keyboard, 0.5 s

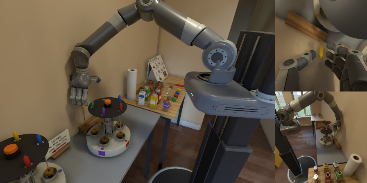R -305 444 765, -10 99 0, 2 0 -100, 28, tips 0 -27 176, 30 24 178, 0 24 178, -30 24 178. Base. Camera 677, 2 44 90, 100 -5 0

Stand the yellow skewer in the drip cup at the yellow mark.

> f8 s1 x4 thumb 0 5 0 middle 0 -4 0
